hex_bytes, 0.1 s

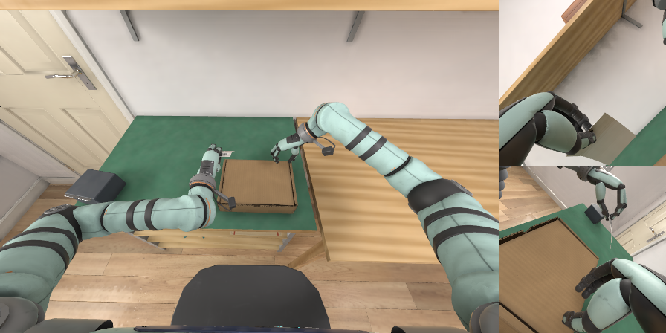R 118 456 370, 0 100 0, -100 0 9, 30, tips 13 18 104, 18 60 105, 3 61 105. L -99 400 340, 5 64 76, -3 76 -64, 0, tips 14 -36 104, 18 -46 102, 4 -45 100. Base. Camera 592, 0 80 60, 100 0 0

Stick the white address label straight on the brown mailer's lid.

8008008008008008009F38008008008008008008008008009218277FD7FD7E77EEFFF800800800800800800800800800800800800
